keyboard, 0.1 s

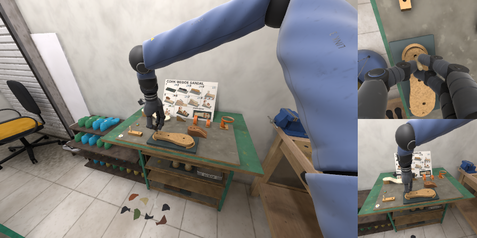R -122 369 553, 3 99 15, 48 -14 86, 0, tips 0 -10 175, 15 10 178, -15 3 176. Base. Head -9 30. Camera 474, 0 50 87, 100 0 0

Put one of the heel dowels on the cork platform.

> f1
